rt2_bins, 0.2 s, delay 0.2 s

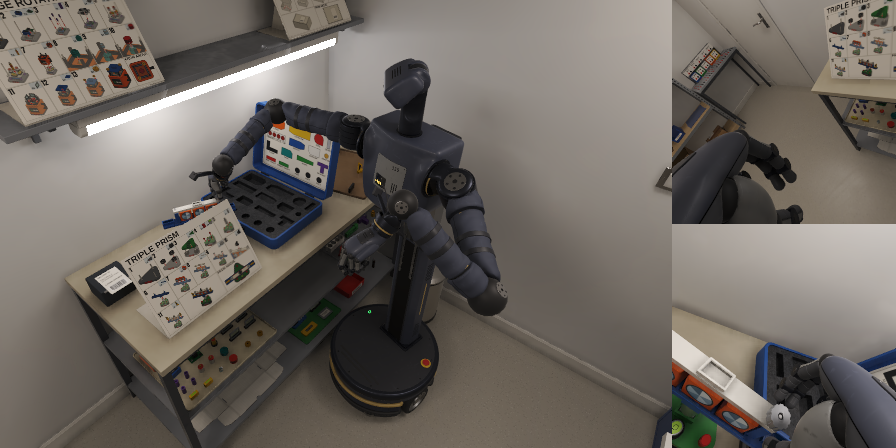R 476 -551 208, 0 0 -100, -17 -98 0, 36, tips 14 21 125, 24 73 125, 6 73 125, -10 40 64, -21 40 58. L 438 202 389, 0 0 -100, -94 34 1, 21, tips 15 -29 125, 24 -65 125, 7 -65 125, -10 -41 66, -21 -39 60. Base. Camera 995 766 1192, -50 -58 -64, -77 64 2

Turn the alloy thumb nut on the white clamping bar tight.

0 128 128 128 128 128 148 159 128 128 128 128 128 128 128 128 128 128 128 128 128 128 128 128 128 128 128 128 128 198 128 128 128 128 128 128 128 128 128 128 128 128 128 128 128 128 128 128
